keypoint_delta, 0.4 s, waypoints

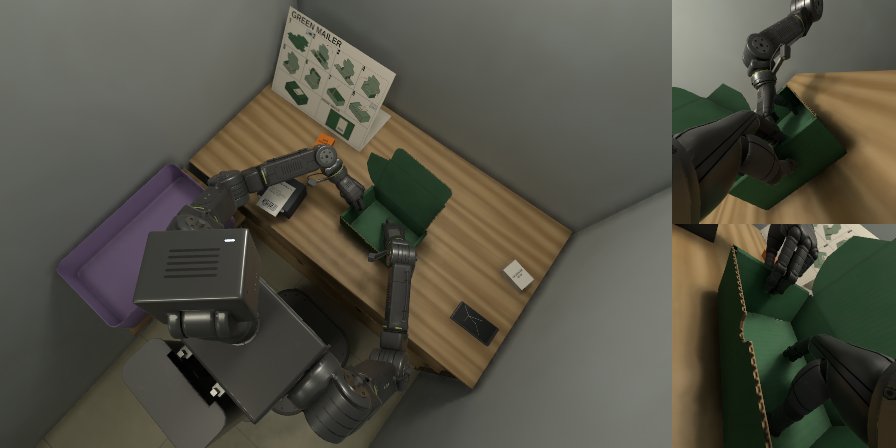R 171 1190 345, 0 100 2, -1 -2 100, 81, tips 12 -7 103, 20 88 104, 6 90 105, -8 34 56, -18 33 50. L 65 1150 442, 22 95 -20, -69 30 66, 10, tips 13 -29 103, 19 -52 106, 6 -52 105, -9 -36 47, -18 -35 43. Base. Camera 1223, 1 95 32, 100 -1 0

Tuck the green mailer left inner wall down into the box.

R501515499497497504499503481t504501500i500500500m498484502r500500500l500500499 L496497507518492482503495496t508462475i497522490m498519489r500500500l500500500 B500500500
